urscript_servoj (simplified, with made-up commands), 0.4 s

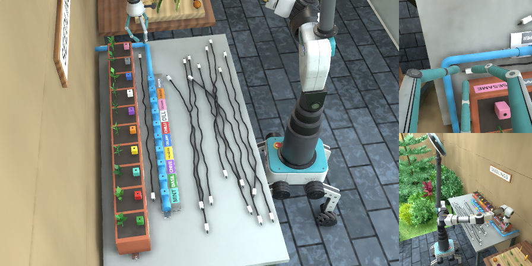R joints 109 27 -106 49 110 -92 -42, 761 -302 895, -8 7 -99, 47 88 3, 27, tips 0 -20 199, 17 10 199, -17 10 199. Torso joints 243. Base. Camera 507 1366 2294, 0 -62 -78, -100 1 0
servoj([1.9096, 0.4756, -1.8425, 0.8530, 1.9144, -1.6017, -0.7269])
rq_move(216)
set_thumb([0.000, -0.020, 0.199])
set_index([0.017, 0.010, 0.199])
set_middle([-0.017, 0.010, 0.199])
set_torso([0.243])
set_base([0.000, 0.000, 0.0000])

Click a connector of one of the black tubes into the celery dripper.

servoj([1.8981, 0.4807, -1.8406, 0.8625, 1.9085, -1.5886, -0.7235])
set_thumb([0.000, -0.019, 0.200])
set_index([0.017, 0.010, 0.200])
set_middle([-0.017, 0.010, 0.200])
set_base([0.000, 0.000, -0.0001])
